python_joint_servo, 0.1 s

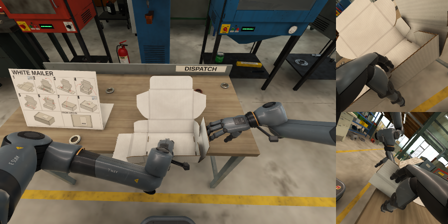R joints 56 81 -99 93 -11 52 53, 450 -224 900, -1 34 -94, -4 94 34, 75, tips 17 5 126, 28 95 126, 6 97 125, -17 97 121. L joints 49 41 -99 118 5 -75 106, 404 -4 818, -2 -4 -100, -100 9 2, 82, tips 16 6 124, 28 -94 125, 6 -92 123, -16 -86 121. Torso joints 714. Base. Head 0 50. Camera 124 0 1464, 64 0 -76, 0 -100 0
right.servo_j([0.980, 1.413, -1.731, 1.620, -0.196, 0.916, 0.931])
right.gripper.move(0.075)
right.move_thumb(0.017, 0.005, 0.126)
right.move_index(0.028, 0.095, 0.126)
right.move_middle(0.006, 0.097, 0.125)
right.move_ring(-0.017, 0.097, 0.121)
left.servo_j([0.850, 0.715, -1.720, 2.064, 0.082, -1.308, 1.854])
left.gripper.move(0.082)
left.move_thumb(0.016, 0.006, 0.124)
left.move_index(0.028, -0.094, 0.125)
left.move_middle(0.006, -0.092, 0.123)
left.move_ring(-0.016, -0.086, 0.121)
torso.move(0.714)
base.move(0.000, 0.000, 0.000)
head.move(0.000, 0.872)

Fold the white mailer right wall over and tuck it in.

right.servo_j([1.029, 1.445, -1.730, 1.737, -0.241, 0.795, 1.045])
right.gripper.move(0.050)
right.move_thumb(0.018, 0.025, 0.125)
right.move_index(0.027, 0.084, 0.127)
right.move_middle(0.006, 0.092, 0.125)
right.move_ring(-0.017, 0.095, 0.121)
left.servo_j([0.846, 0.711, -1.718, 2.038, 0.143, -1.268, 1.835])
left.gripper.move(0.080)
left.move_thumb(0.017, 0.006, 0.124)
left.move_middle(0.006, -0.087, 0.125)
torso.move(0.713)
